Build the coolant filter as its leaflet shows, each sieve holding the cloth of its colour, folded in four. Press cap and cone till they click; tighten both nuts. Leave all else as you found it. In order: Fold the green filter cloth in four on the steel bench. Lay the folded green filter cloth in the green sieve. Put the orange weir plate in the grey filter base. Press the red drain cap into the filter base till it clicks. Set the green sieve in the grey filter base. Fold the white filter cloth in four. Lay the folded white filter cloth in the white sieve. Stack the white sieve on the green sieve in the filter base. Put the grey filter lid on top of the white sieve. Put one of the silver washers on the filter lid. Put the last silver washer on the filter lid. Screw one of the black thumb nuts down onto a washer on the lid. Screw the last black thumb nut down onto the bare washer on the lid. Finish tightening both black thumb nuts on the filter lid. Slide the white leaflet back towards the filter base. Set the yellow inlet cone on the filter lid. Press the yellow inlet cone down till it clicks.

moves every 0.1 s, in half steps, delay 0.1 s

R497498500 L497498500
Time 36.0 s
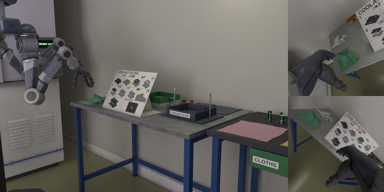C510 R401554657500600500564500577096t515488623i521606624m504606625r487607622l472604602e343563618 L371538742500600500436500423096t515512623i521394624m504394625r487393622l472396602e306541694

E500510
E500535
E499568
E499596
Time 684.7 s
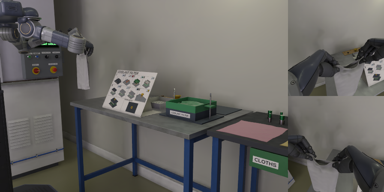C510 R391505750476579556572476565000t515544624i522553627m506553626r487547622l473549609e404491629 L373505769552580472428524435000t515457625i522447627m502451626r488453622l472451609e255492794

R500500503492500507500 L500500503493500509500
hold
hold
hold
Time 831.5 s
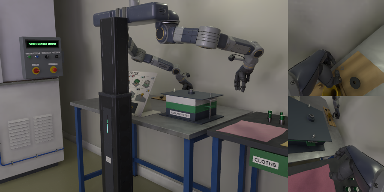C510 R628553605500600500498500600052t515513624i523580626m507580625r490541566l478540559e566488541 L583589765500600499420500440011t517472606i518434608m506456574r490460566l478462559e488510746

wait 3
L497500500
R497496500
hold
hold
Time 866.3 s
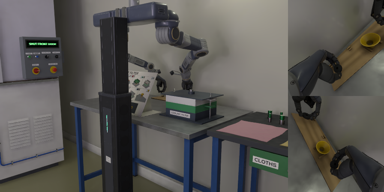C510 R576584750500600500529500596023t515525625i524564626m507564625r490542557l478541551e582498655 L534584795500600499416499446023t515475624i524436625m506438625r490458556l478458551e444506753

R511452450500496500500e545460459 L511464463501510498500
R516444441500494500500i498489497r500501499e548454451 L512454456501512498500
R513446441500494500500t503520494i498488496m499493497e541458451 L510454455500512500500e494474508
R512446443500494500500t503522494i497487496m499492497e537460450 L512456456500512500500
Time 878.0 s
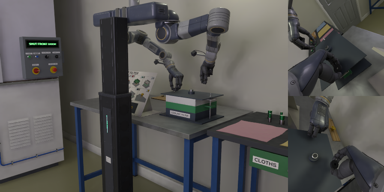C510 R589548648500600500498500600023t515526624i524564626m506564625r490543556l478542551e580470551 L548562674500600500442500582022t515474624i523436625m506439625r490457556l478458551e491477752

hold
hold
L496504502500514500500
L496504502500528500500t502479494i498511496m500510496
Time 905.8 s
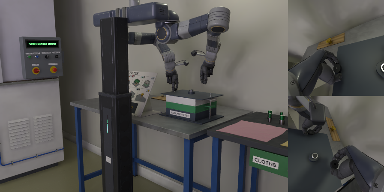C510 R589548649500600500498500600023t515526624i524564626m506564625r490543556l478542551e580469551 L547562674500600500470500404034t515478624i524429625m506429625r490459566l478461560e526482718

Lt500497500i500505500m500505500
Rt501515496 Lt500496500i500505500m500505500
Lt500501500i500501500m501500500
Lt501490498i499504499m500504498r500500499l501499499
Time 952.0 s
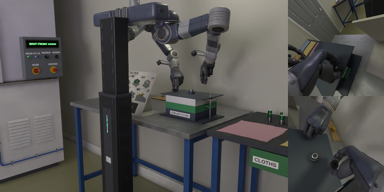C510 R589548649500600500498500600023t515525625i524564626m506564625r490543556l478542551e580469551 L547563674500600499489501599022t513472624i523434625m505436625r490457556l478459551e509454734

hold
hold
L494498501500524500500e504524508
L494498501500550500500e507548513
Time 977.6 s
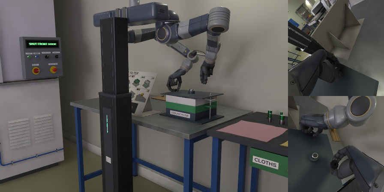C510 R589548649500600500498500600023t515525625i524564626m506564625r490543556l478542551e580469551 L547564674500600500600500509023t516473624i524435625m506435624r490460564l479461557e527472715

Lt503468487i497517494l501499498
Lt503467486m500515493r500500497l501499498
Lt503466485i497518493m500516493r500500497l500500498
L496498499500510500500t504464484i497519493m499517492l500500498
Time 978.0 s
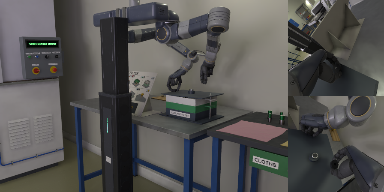C510 R589548649500600500498500600023t515525625i524564626m506564625r490543556l478542551e580469551 L547564674500600500600500509022t516473624i524436625m506435625r490460561l479460555e527472715

L496498499500524500500t504463483i497520492r500499497l500500498
L496498499500520500500t504460482i497521492m499518492l500499498
Lt503458479i497522491m500519491
L496498499500502500500r500499499
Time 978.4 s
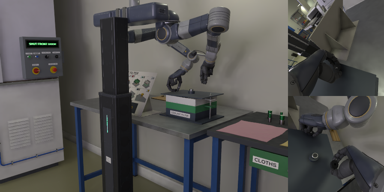C510 R589548649500600500498500600023t515525625i524564626m506564625r490543556l478542551e580469551 L547564674500600500600500497022t518472624i524436625m505436624r490459558l479459552e528472713

Ll500499499
Lt501458479r499499499
L496498502500512500500
L496498502500524500500
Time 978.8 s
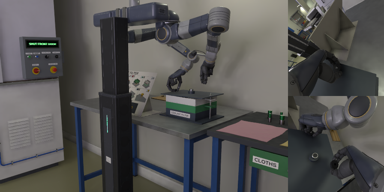C510 R589548649500600500498500600023t515525625i524564626m506564625r490543556l478542551e580469551 L547564674499600500600501496021t518472624i525436625m507436624r490458556l478458551e528472713

L494498501501520498500r500498499
L496498502
Lt497458479i496522491
L496498502500502500500
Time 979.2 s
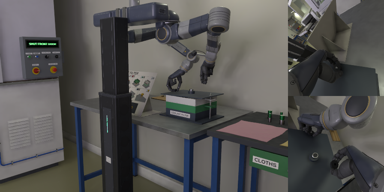C510 R589548648500600500498500600023t515525625i524564626m506564625r490543556l478542551e580469551 L547564674500600500599500485021t520472624i525436625m506437624r490457555l478458551e528472711

Lt497464484i496519493m499515493
Lt498484496i499508498m500506498
Lt500501500i501500500m500499500
Lt500502500i501498500m501498500
Lt500502500i500497500m500497500
Lt500503500i500496500m500496500
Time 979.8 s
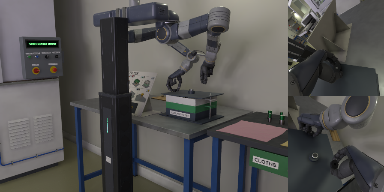C510 R589548649500600500498500600023t515525625i524564626m506564625r490543556l478542551e580469552 L547563674500600500599500484026t521476624i525434626m506435624r490457555l478458551e528472711

Lt498509500i500490500m500489501r500502504l500502503
Lt496509500i500490500r500501503
Lt495506500i499493500r500502507l501502506
Lm500497500r500501504l500500504
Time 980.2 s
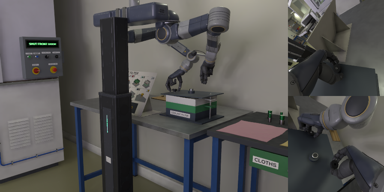C510 R589548649500600500498500600023t515525625i524564626m506564625r490543556l478542551e580469552 L547563674500600500599500484041t519482624i525426626m506426625r490458558l478460553e528472711

L497500500t498500500l501500503
Lm500499500r500500502l500500502
Lr500500502
Lt499499500r500500502l500500502
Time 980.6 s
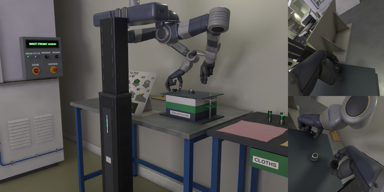C510 R589548649500600500498500600023t515525625i524564626m506564625r490543556l478542551e580469552 L547564674500600500599500484046t515484624i524423626m506423625r490459563l478460558e528472711

Lr500500502
hold
Ll501501501
Lr500501501
hold
hold
L496500499
hold
hold
hold
hold
Lt500499500
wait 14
Lt499499500
hold
hold
hold
hold
hold
hold
hold
hold
hold
Lt500500499
hold
hold
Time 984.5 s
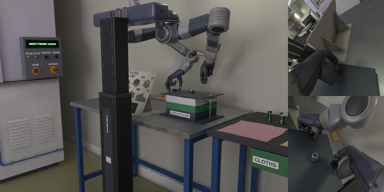C510 R589548649500600500498500600023t515525625i524564626m506564625r490543556l478542551e580469551 L547564674500600500599500484045t515483624i524423626m506423625r490460566l479461560e528472711

Lt500500501
hold
hold
R501500498 L497480500t500501500
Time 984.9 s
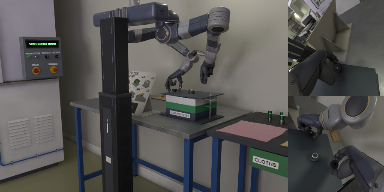C510 R589548649500600500498500600023t515525625i524564626m506564625r490543556l478542551e580469551 L547563674500600500599500484045t515483625i524423626m506423625r490460566l479461560e528472711

R505500494 L497460500
R506498492 L497452500
R505498494 L496456499500498500500
R508498493 L500470503500484500500
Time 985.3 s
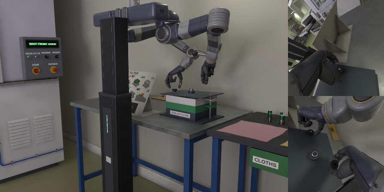C510 R590548648500600500498500600023t515525625i524564626m506564625r490543556l478542551e579470550 L547557674500600500599500484046t515484624i524423626m506423625r490460566l479461560e527468712

R509498495 L506486505500470500500
R509498495 L508492506499466502500
R509498495 L506492505499464502500
R508498493 L506490505500464500500
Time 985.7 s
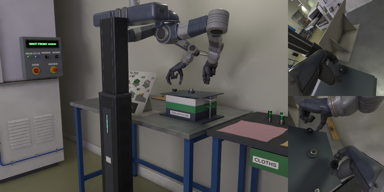C510 R593548646500600500498500600023t515525625i524564626m506564625r490543556l478542551e578471549 L548552675499600500600501502046t515484624i524423626m506423625r490460566l479461560e526466715

R509498492 L508490503501464498500
R509498492501498498500 L506490505501464498500
R508500493 L506492505500466500500
R509500495 L506492505500466500500
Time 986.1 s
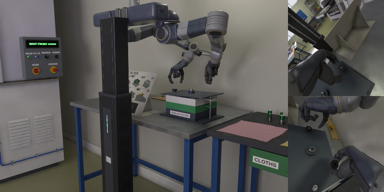C510 R596548645500600500497500600023t515525625i524564626m506564625r490543556l478542551e577473548 L550550676500600500595500530046t515484624i524423626m506423625r490460566l479461560e523466720

R509498495 L506492505498464499500
R508498493e502500504 L506490505498464499500
R508498493 L508490506500466500500
R508498493500498500500 L509494505500466500500
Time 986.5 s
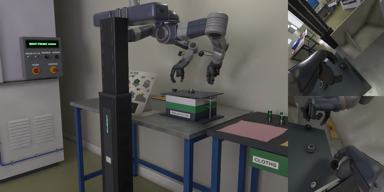C510 R598548643500600500497500600023t515525625i524564626m506564625r490543556l478542551e576474547 L553549677500600500584500554046t515484624i524423626m506423625r490460566l479461560e520465725

R507498495 L510496503500464500500
R508498496 L510496503500464500500
R507500495 L509496505500464500500
R505500497 L511496506500464500500
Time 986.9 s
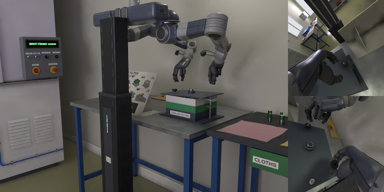C510 R601548642500600500496500600023t515525625i524564626m506564625r490543556l478542551e576475547 L556548678499600500566501575046t515484624i524423626m506423625r490460566l479461560e517464729

R505498497 L511494506498466499500e485488513
R507498495 L509494505500466497500e485486513
R507498495 L510496503501464498500
R505498497500498500500 L510496503500464500500
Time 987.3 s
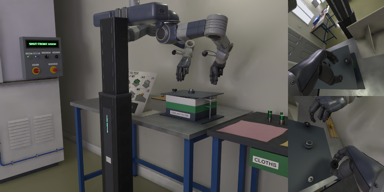C510 R603548641500600500496500600023t515525625i524564626m506564625r490543556l478542551e576476547 L559547679500600500544500590046t515484624i524423626m506423625r490460566l479461560e513462733

R505498497 L509496505500464500500
R508498496 L511496506500464500500
R507498495 L512496504498466499500
R507498495 L510496503498466499500
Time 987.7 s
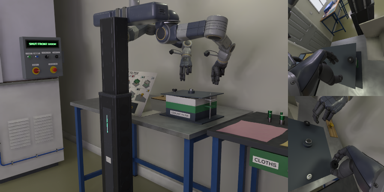C510 R605548640500600500495500600023t515525625i524564626m506564625r490543556l478542551e576477547 L562546680499600500517500598046t515484624i524423626m506423625r490460566l479461560e509460736

R507498495 L508496503500466500500
L505496504500480500500
L499498502500494500500
hold
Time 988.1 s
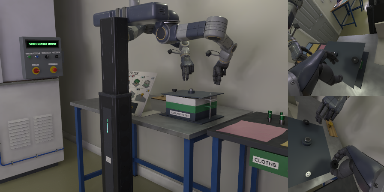C510 R606548639500600500495500600023t515525625i524564626m506564625r490543556l478542551e576478547 L564546680499600499495501600046t515484624i524423626m506423625r490460566l479461560e507458737

hold
Le498510506
Le494534518
L496500499e486552527
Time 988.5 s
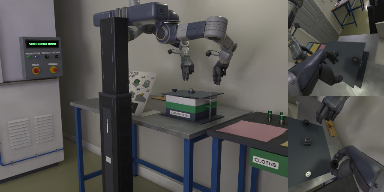C510 R606548639500600500495500600023t515525625i524564626m506564625r490543556l478542551e576478547 L564546680499600500495500600046t515484624i524423626m506423625r490460566l479461560e506458738

Le487560526
Le488560521
Le489562517
Le489568514
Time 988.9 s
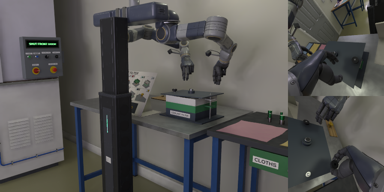C510 R606548639500600500495500600023t515525625i524564626m506564625r490543556l478542551e576478547 L564546680499600499495501600046t515484624i524423626m506423625r490460566l479461560e503470743

Le489570507
Le489574504
Le491574498
Le493572492
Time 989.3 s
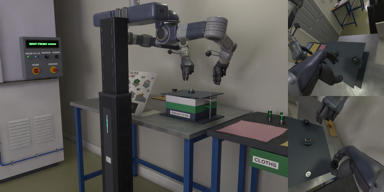C510 R606548639500600500495500600023t515525625i524564626m506564625r490543556l478542551e576478547 L564546680499600499495501600046t515484624i524423626m506423625r490460566l479461560e501486746

Le497574485
Le496574479
Le498570473
Le502566468
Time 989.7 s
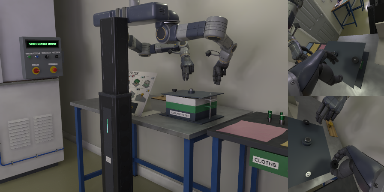C510 R606548639500600500495500600023t515525625i524564626m506564625r490543556l478542551e576478547 L564546680499600499495501600046t515484624i524423626m506423625r490460566l479461560e499502743

Le503564464
L497498500501500498500e504562460
Le505556455
Le507550452
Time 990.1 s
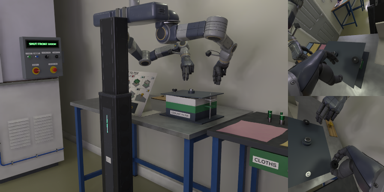C510 R606548639500600500495500600023t515525625i524564626m506564625r490543556l478542551e576478547 L564546680500600499495501600046t515484624i524423626m506423625r490460566l479461560e499517735

Le508546451
Le509542449
L500500500500494500500e506532457
R497500500 L508500503500480500500e500518477
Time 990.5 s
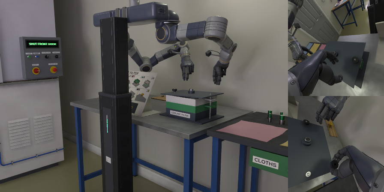C510 R606548639500600500495500600023t515525625i524564626m506564625r490543556l478542551e576478547 L564546680500600499495501600046t515484624i524423626m506423625r490460566l479461560e500527725

L515500507500470500500
R499500502 L517500508501466498500
R500500500 L517500508501466498500
L518500506500466500500
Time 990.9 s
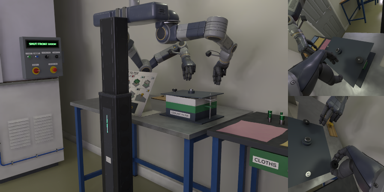C510 R607548639500600500495500600023t515525625i524564626m506564625r490543556l478542551e576478547 L568546682500600500475500597046t515484624i524423626m506423625r490460566l479461560e499531722

R498500499 L518500506500466500500
R498502499 L515500507500466500500
R498502499 L515500507500466500500
L516500505501466498500e497512488
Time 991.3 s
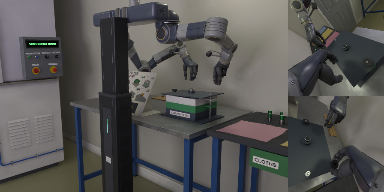C510 R607549639500600500495500600023t515525625i524564626m506564625r490543556l478542551e576479547 L572546683499600499451500587046t515484624i524423626m506423625r490460566l479461560e497533721

R498500499 L516500505501466498500e498514480
L516500505500466500500
R498500499 L517500508500466500500
R500500500 L517500508501468498500
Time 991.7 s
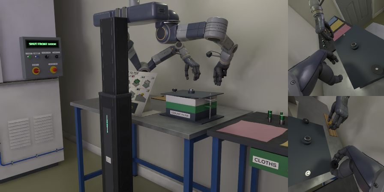C510 R607549639500600500495500600023t515525625i524564626m506564625r490543556l478542551e576479547 L576547684499600500430500571046t515484624i524423626m506423625r490460566l479461560e496535718

R499500502 L515500507501468498500
R497500500 L515500507500466500500
L512500504500472500500
R498500499 L506500502501486498500
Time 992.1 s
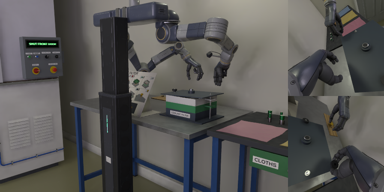C510 R608550639500600500495500600023t515525625i524564626m506564625r490543556l478542551e576479547 L581547686499600499414500551046t515484624i524423626m506423625r490460566l479461560e496536717

hold
hold
hold
hold
B499500500
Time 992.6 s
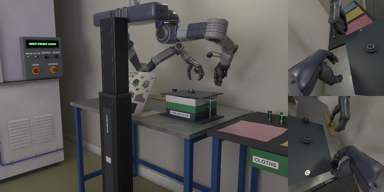C510 R608550639500600500495500600023t515525625i524564626m506564625r490543556l478542551e576480547 L582547686500600500411500545046t515484624i524423626m506423625r490460566l479461560e496536716

B497500500
L496498499 B495500500
B494500500
B493500500
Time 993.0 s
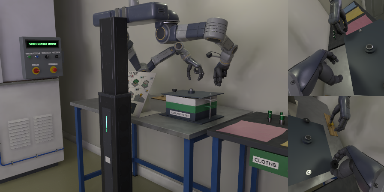C510 R607550638500600500495500600023t515525625i524564626m506564625r490543556l478542551e575480546 L581547685500600500411500546046t515484624i524423626m506423625r490460566l479461560e495536716

B491500500
B490500500
B490500500
B491500500
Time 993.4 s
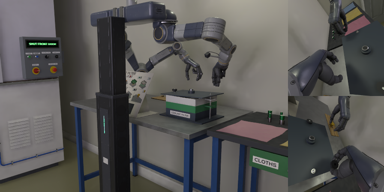C510 R603550635500600500495500600023t515525625i524564626m506564625r490543556l478542551e572480543 L577547682500600500411500546046t515484624i524423626m506423625r490460566l479461560e492536712

B490500500
B490499500
B491499500
B492500500
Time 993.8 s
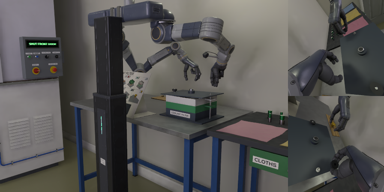C510 R601550632500600500495500600023t515525625i524564626m506564625r490543556l478542551e569480540 L574547679500600500411500546046t515484624i524423626m506423625r490460566l479461560e489536709

B493500500
B494500500
B495500500
B497500500
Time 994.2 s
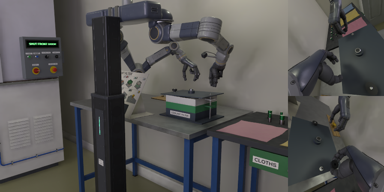C510 R599550630500600500495500600023t515525625i524564626m506564625r490543556l478542551e567480539 L573547678500600500411500546046t515484624i524423626m506423625r490460566l479461560e487536708

hold
B499500500
B497500500
B494500500
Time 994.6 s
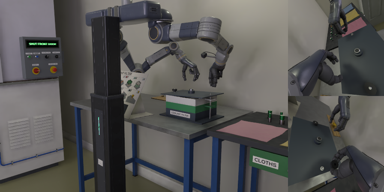C510 R598550630500600500495500600023t515525625i524564626m506564625r490543556l478542551e566480538 L572547677500600500411500546046t515484624i524423626m506423625r490460566l479461560e486536707

B492500500
B491500500
B491500500
B491500500
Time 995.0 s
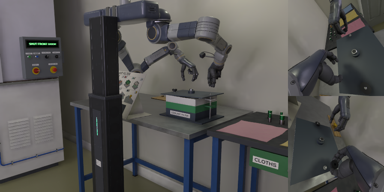C510 R595550627500600500495500600023t515525625i524564626m506564625r490543556l478542551e564480536 L569547675500600500411500546046t515484624i524423626m506423625r490460566l479461560e484536705

B492500500
B494500500
B496500500
hold
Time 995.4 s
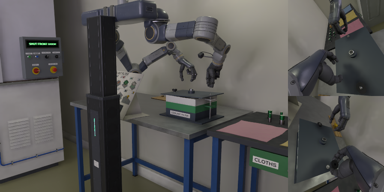C510 R593550625500600500495500600023t515525625i524564626m506564625r490543556l478542551e562480534 L567547673500600500411500546046t515484624i524423626m506423625r490460566l479461560e481536703

hold
hold
R497500500 L497496500
Re502498501 L496490499e500490500
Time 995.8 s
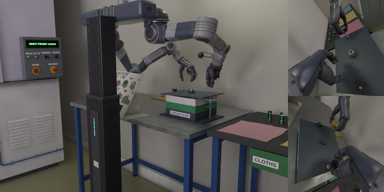C510 R593550625500600500495500600023t515525625i524564626m506564625r490543556l478542551e561480533 L567547673500600500411500546046t515484624i524423626m506423625r490460566l479461560e481536703

Re503494502 L496480499e500482500
Re505490504 L496474499e500474500
Re506488505 L497470500e500468500
Re505486507 L497466500e500464500
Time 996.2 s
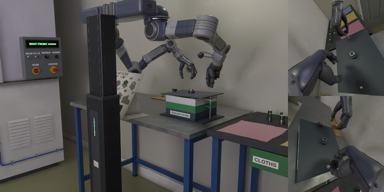C510 R593550625500600500495500600023t515525625i524564626m506564625r490543556l478542551e561478534 L567542672500600500411500546046t515484624i524423626m506423625r490460566l479461560e481533703

Re505486507 L497464500e500464500
Re503486505 L497464500e501466498
Re503488505 L497468500e502468501
Re503490505 L496476499e502474501
